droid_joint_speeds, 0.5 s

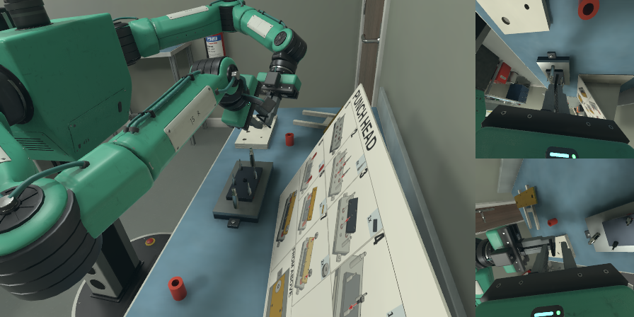R joints 80 31 -80 112 77 -54 -80, 550 58 143, 21 66 -72, -22 -69 -69, 26. L joints 95 44 -102 98 135 -59 110, 560 94 121, -23 -68 -70, 95 -31 -1, 4. Torso joints 605. Base. Camera 708 -582 454, -29 79 -54, 96 26 -13

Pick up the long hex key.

[0.00, -0.01, 0.00, 0.00, 0.00, 0.00, 0.01, 0.96, 0.00, 0.00, 0.00, 0.00, 0.00, 0.00, 0.00, 1.00, 0.000, 0.000, 0.000, 0.000]
